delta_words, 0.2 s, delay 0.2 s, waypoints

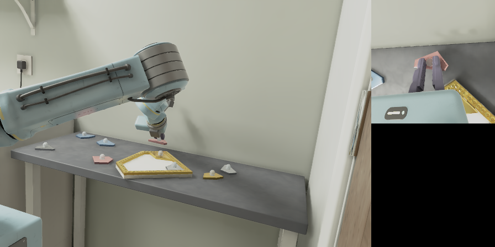R -64 271 1045, 15 71 69, 98 0 -22, 14. Camera 329, 2 20 98, 100 -9 0

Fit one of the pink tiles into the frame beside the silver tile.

R right 1 up 19 near 10 cw 6 close 14
